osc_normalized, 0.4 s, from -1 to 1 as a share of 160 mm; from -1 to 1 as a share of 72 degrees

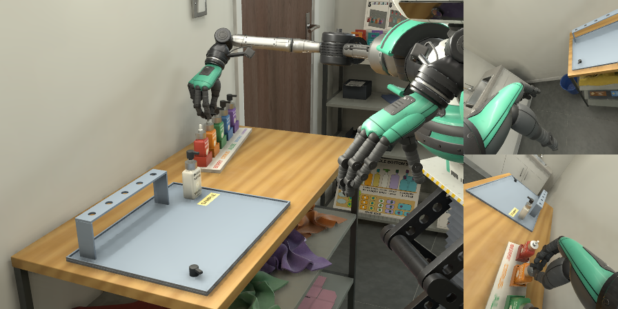R 524 -525 138, 4 3 -100, 67 74 5, 10, tips 15 32 124, 24 57 125, 6 58 125, -10 42 56, -22 42 51. L 370 364 275, 0 0 -100, -100 0 0, 96, tips 15 12 123, 21 -106 124, 4 -106 125, -13 -107 122, -28 -104 102. Base. Camera 720 1173 636, -14 -93 -34, -99 16 -3

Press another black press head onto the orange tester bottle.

[-0.002, -0.005, -0.049, 0.000, 0.000, 0.000, 1.00, 0.000, 0.000, 0.000, 0.000, 0.000, 0.000, 0.000, 0.000, 0.000, 0.000, 0.000, 0.000, 0.000, 0.000, 0.000, 0.000, 0.000, 0.000, 0.000, 0.000, 0.000, -1.00, 0.000, 0.000, 0.000, 0.000, 0.000, 0.000, 0.000, 0.000, 0.000, 0.000, 0.000, 0.000, 0.000, 0.000, 0.000, 0.000, 0.000, 0.000]
